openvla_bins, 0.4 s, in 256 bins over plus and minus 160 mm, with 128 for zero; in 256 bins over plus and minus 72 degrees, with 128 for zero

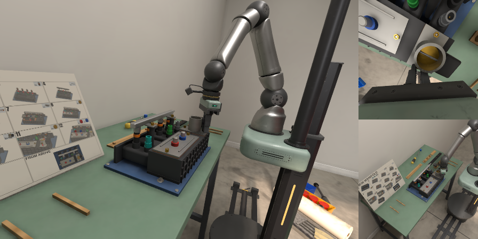R 104 38 704, -12 96 26, -15 -27 95, 9. Base. Camera 311, 12 -96 -26

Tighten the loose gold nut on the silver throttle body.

127 129 127 120 199 147 0 128 128 128
